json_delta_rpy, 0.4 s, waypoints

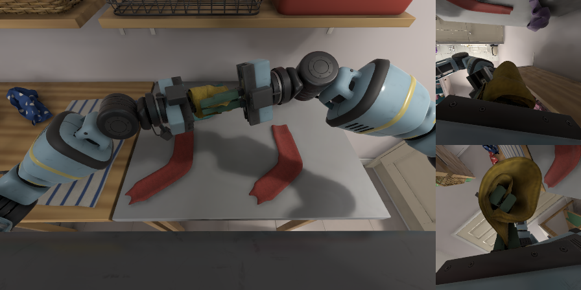R 435 20 238, -22 96 -14, -40 -22 -89, 3. L 493 -4 211, 34 -94 -7, 92 31 24, 3. Base. Head 0 56. Camera 190 0 466, 56 0 -83, 0 -100 0

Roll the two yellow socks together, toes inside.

{"right": {"position": {"x": -1.0, "y": 0.5, "z": -0.6}, "rotation": {"roll": 0.0, "pitch": -0.2, "yaw": -0.6}, "grip": 0.16}, "left": {"position": {"x": 0.2, "y": 0.2, "z": -0.2}, "rotation": {"roll": -0.1, "pitch": 0.1, "yaw": 0.0}, "grip": 0.00}, "base": {"forward": 0.2, "left": 0.1, "turn_left": 0.0}, "head": {"pan": -0.1, "tilt": -0.2}}
